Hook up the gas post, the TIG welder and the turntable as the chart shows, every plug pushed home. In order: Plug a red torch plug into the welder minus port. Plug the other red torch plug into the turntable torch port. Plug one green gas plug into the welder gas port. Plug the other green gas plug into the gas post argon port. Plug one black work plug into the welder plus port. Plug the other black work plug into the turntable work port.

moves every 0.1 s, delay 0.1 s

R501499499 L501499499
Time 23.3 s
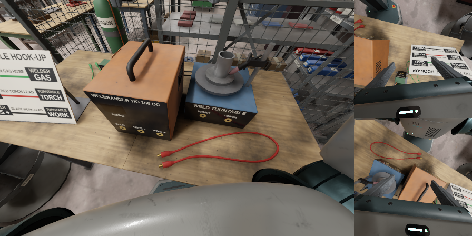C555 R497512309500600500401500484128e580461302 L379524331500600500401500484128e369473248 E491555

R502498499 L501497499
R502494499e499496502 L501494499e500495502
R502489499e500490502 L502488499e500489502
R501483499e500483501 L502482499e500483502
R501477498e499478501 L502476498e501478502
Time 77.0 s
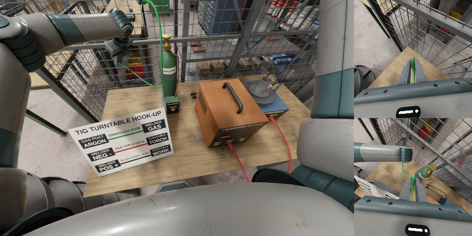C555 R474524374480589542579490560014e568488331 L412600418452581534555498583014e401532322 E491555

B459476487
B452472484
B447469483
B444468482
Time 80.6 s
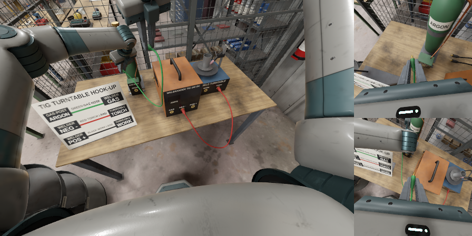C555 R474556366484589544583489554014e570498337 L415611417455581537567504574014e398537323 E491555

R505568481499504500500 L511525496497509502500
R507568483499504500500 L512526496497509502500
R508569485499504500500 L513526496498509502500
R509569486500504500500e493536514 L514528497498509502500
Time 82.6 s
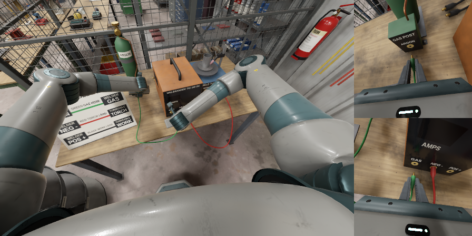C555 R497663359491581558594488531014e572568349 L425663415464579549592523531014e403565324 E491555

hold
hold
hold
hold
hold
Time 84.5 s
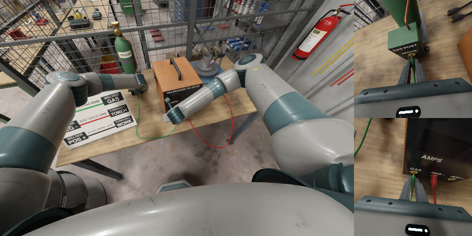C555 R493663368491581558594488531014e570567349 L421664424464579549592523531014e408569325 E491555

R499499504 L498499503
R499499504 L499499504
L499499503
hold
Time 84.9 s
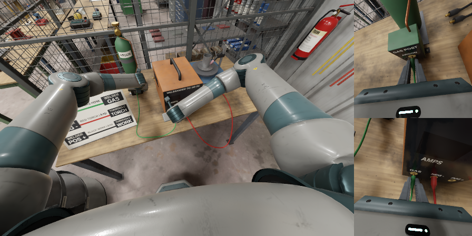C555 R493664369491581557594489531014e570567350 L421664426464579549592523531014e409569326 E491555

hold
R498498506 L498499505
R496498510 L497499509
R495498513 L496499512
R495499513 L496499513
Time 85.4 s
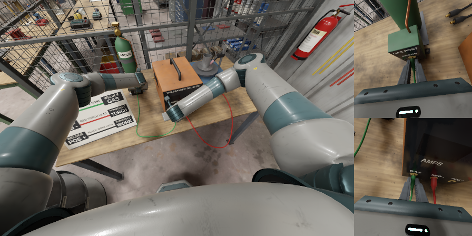C555 R493663371491582557594489531014e570567350 L420664427464579549592523531014e410570327 E491555

R495499515 L495499514
R495499515 L495499515
R496499512
R496499510 L497499510
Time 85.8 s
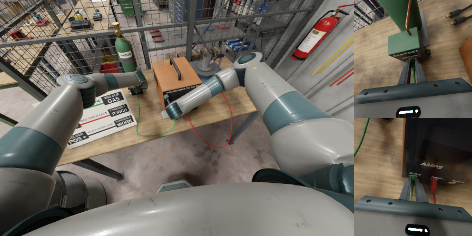C555 R492664373492582556594488531014e569566352 L419664430464580547592523531015e413572328 E491555

R499498503 L500499503e498495500
R501498496 L502499496
R502498495 L502499494
R501498495
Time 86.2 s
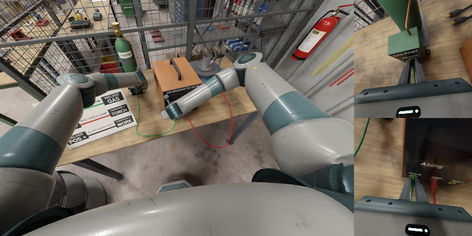C555 R492664372491582557594489531014e569566351 L420664429463580548592524531014e412571328 E491555

hold
R501498496
hold
hold
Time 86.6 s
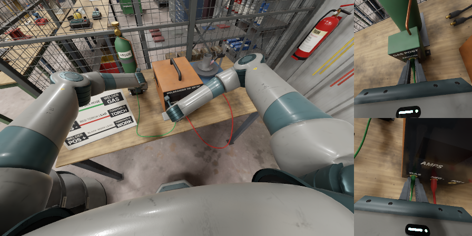C555 R492664371491581558594489531014e570567349 L420664427464579549592523531014e410569326 E491555

R501498498 L501497497500500500500 B500500500
hold
hold
hold
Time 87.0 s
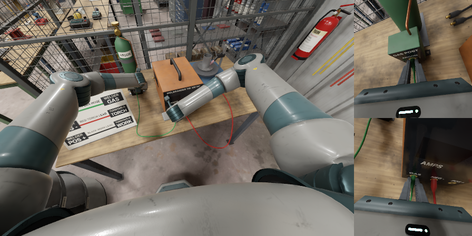C555 R492664371491581558594489531014e570567349 L420664427464579549592523531014e410569326 E491555

R501498498500500500517 L501498497500500500518
hold
hold
R500500499
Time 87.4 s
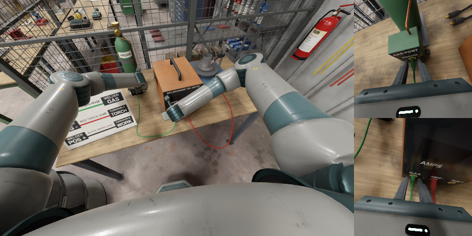C555 R492663371491581558594489531031e570567350 L420663427464579550592523530032e410569326 E491555

R501497496 L502497496
R503490486 L507489488
R504482477501498500500 L512476480500499500500
R502478475502494502500 L515460475499497499500
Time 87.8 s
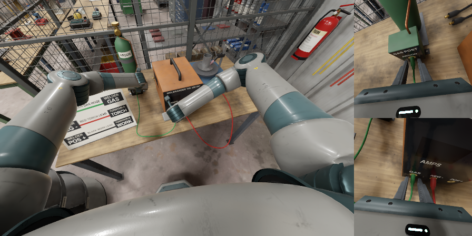C555 R493662368491581558594489531031e571566349 L422662425464579549592523530032e409568326 E491555

R499477479504490505503 L514448475498494499500
R496480487505486507500 L512441478497491500500
R495483493506483509500 L508441481496490500500
R496485497505481510500 L505444484496489500500e505464502
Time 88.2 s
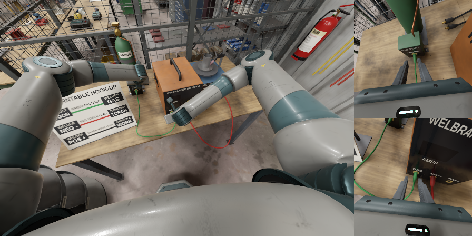C555 R493655363479578560591492542034e576564349 L426645417461580546590523536032e404557326 E491555

R498485498505479510500 L501447484496488500500
R499484499504479511500 L499449484497488500500
R501484499504479511503 L497452484497487500500
R504484499503479511500 L493457483497487500500
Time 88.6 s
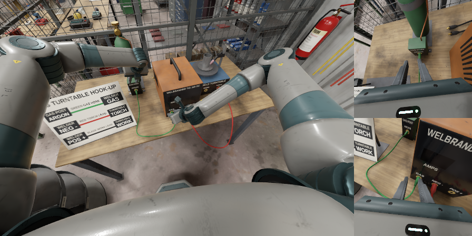C555 R491649362457571556579500562034e589561346 L426627412456582537585525547032e404544326 E491555

R508483499502479511500 L491461483497487500500
R511482499500479511500 L489463483498487500500
R514482499499479511500 L487466482498487500500
R517481499499479511500 L485468480498486500500e501483499
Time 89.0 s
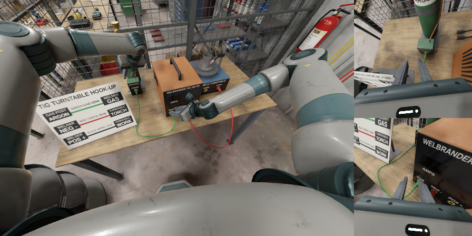C555 R494644362436563544561507579037e607558339 L423614407451583528577526558032e403536325 E491555

R521480498498478511503 L484472479498486500500
R525478498497478510500 L482474479498485500500
R529477497496478509500 L481478478498485500500
R532476496495478509500 L480480477498485501500
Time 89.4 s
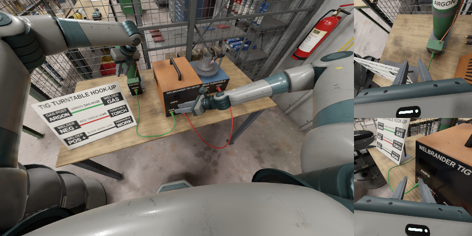C555 R501638362420555525538515591040e623555330 L418606401448583518566527570032e401531323 E491555

R535475495494478508500 L479483476498484501500
R538473495494478507500 L478486475498484501500
R541471494493478507500 L478489474498483501500
R542471492493478506500 L480492473498482500500
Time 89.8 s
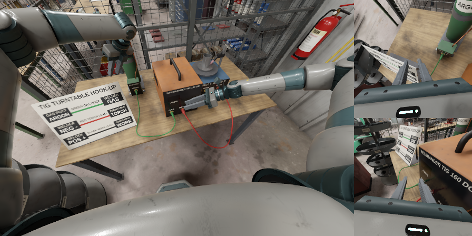C555 R513630361412548500513524596040e632551322 L411600393445583506552529580032e398528322 E491555

R543470491492478505500 L482494473498481500500
R543469490492478505500 L484496473498481500500e497498498
R541470490492479504500 L487498473498482500500e501494500
R535473490492480504500 L492498476498483500500e504492500
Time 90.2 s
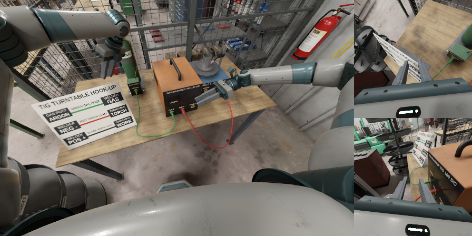C555 R529620359413541474487532594040e635549319 L405599385445583492534531589032e395527320 E491555

R525478491493484503500 L497498480498485500500e506496502
R513487493495489502500
R504493496 L500499494
hold
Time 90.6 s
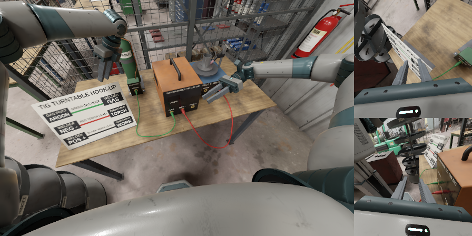C555 R537614357417536457470538588040e633548321 L404598379447583483520532592032e395525319 E491555

hold
hold
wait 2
R497500498 L498500498
hold
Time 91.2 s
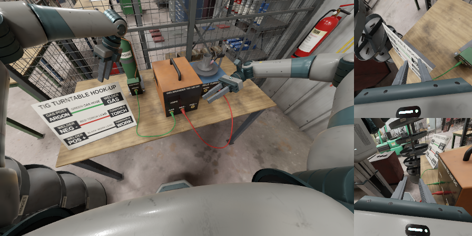C555 R537614357418535456469538587040e632548322 L404598379447583482520533592032e395525319 E491555

L498500498
hold
hold
hold
B503500498
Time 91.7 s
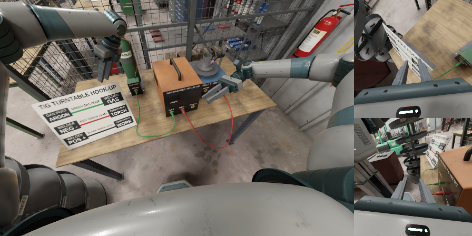C555 R537614356418535456469538587040e632548322 L404599379447583482520533592032e395525319 E491555

B508499493
B514498487
B521497482
R500500501 B527496477
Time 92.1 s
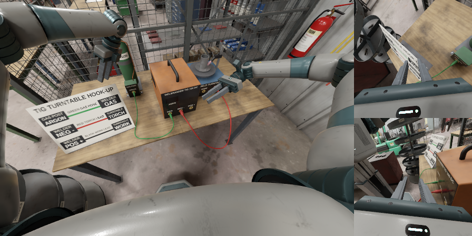C555 R537614357418535456469538587040e631548323 L404599379447583482520532593032e395525319 E491555

B533494472
B537493468
B541493464
B545493461
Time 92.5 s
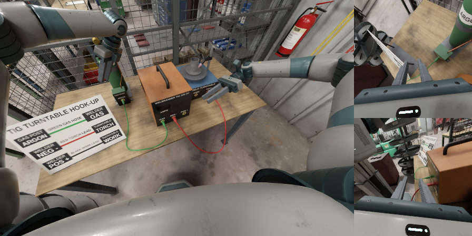C555 R537614357418535456469538587040e630548322 L404599379447583482520533592032e394525316 E491555

B548492458
B549491457
B551490456
B551490455
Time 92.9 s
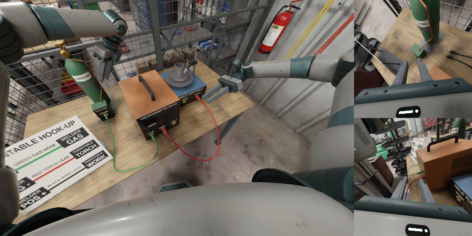C555 R537614357418535456469538587040e630548322 L404599379447583482520533592032e394525315 E491555

B550491455
B549492457
B547492459
L498499498 B544492462
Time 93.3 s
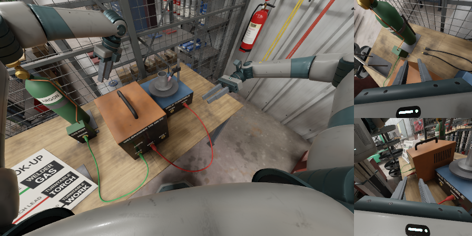C555 R537614356418535456469538587040e630548321 L404599378447583482520533592032e393525315 E491555

B540493466
B535494469
B530495473
B524496479
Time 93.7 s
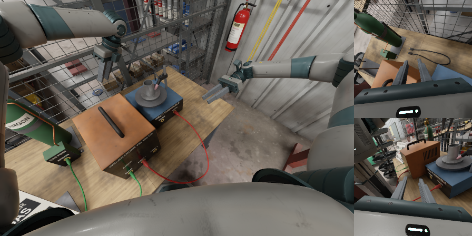C555 R537614356418535456469538587040e631548321 L404599378447583482520533592032e394525316 E491555

B518497484
B512498489
B506500495
hold
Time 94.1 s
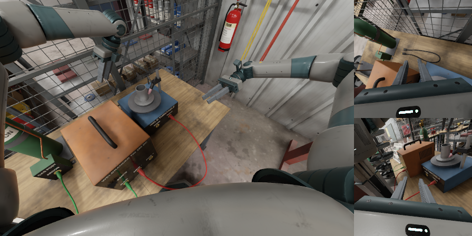C555 R537614356418535456469538587040e632548321 L404599378447583482520533592032e394525318 E491555

hold
hold
hold
hold
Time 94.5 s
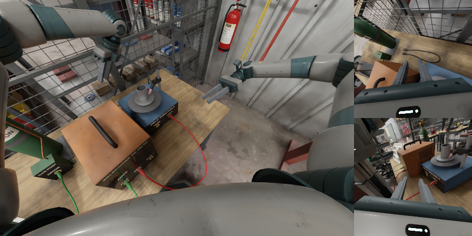C555 R537614356418535456469538587040e632548323 L404598379447583482520533592032e395525320 E491555

E506500
E526500
E555500
E579500
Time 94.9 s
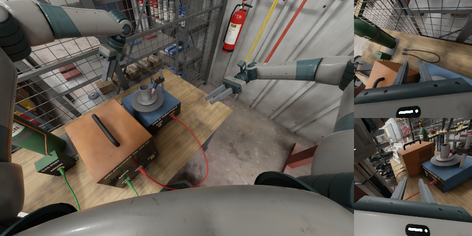C555 R544614354415535460474538589040e637548315 L412599384446583485525533591032e400525325 E494555

E583500
E564500
hold
hold
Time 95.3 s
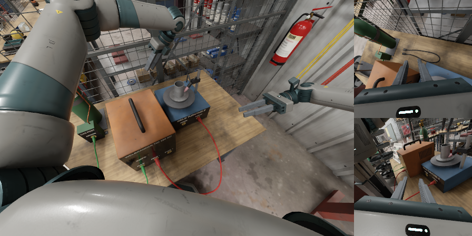C555 R580614334407535489503538592040e656548268 L464599404444583503552533579032e434525352 E512555

hold
hold
L498499499
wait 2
R500498500 L494504497501497500500
R503497502500499499500 L488511494502492499500
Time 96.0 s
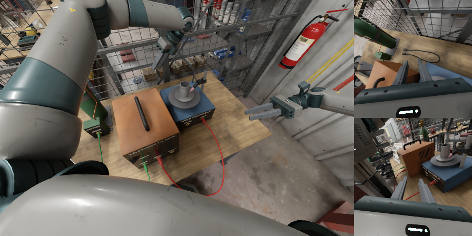C555 R583614332407535492506538592040e657548263 L470599405444583505555533577032e438525354 E514555

R506495504 L480520492503486498500
R508494506500498499500 L475526490504481496500
R509494507499498499500 L471531489505478496500
R510494508499498499500 L471533489505477496500
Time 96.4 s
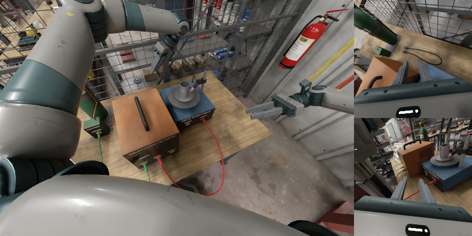C555 R585613333407536491506538592040e656548264 L464604403445584500544529585032e433528354 E514555

R510494508499498499500 L470534489505477496500e476519500
R510494507500498499500 L470534490505477496500
R510494507500497499500 L469535490506477497500
R511494507500497498500 L467538491506477500500
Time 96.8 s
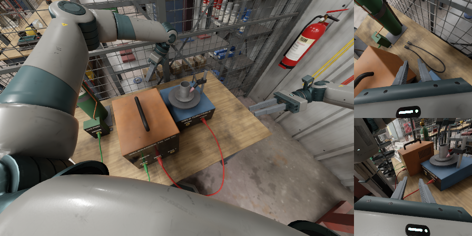C555 R589611336408537488504539592040e655547267 L455616400451586491521522595032e424534354 E514555

R511494507 L466540492507478503500
R511494507500498498500 L465541492506478505500
R511494507499498499500 L465541492506479507500e494525500
R511493507499498499500 L464541492505479509500e499528501
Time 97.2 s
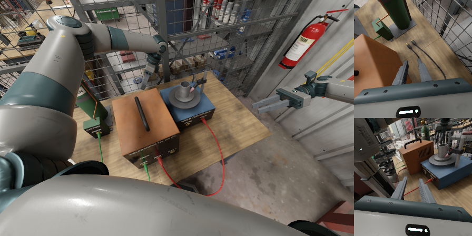C555 R594610339409538485502539592040e653547271 L444629397452586484495515599032e417542353 E514555

R511493507499498499500 L465542491504479510500e505530502
R511492507500498498500 L465542491504479511500e509533503
R511492507500498498500 L466543489503480512500
R511491507500498499500 L466543488502480512500
